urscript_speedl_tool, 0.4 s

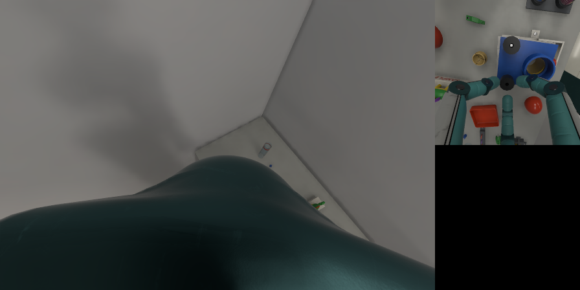R 403 800 -161, 2 100 -1, -99 2 -11, 31, tips 0 -23 152, 22 12 152, -20 12 152. Base. Camera 962, 0 91 42, 100 0 0

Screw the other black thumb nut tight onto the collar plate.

speedl(in_tool([0.003, -0.003, -0.001, 0.00, -0.01, -2.07]), a=5)
rq_move(197)
set_thumb([0.000, -0.002, 0.002])
set_index([0.000, 0.000, 0.000])
set_middle([0.000, 0.000, 0.000])
set_base([0.000, 0.000, 0.000])
